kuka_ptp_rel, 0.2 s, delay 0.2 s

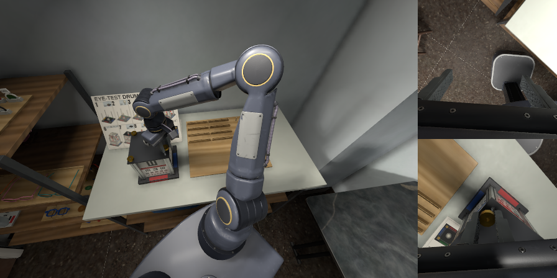R joints 18 24 41 106 -38 68 -153, 419 -166 1078, 0 -1 -100, -22 98 -1, 23. L joints 4 9 -1 90 -20 79 -2, 423 331 1174, 0 0 -100, 0 -100 0, 110. Torso joints 594. Base. Head -42 52. Camera 28 -50 1601, 46 -41 -79, -67 -74 0

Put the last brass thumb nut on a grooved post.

R: PTP_REL {A1 -0.10, A2 0.07, A3 -0.01, A4 0.07, A5 -0.06, A6 -0.07, A7 0.18}
R: GRIP(14.3)
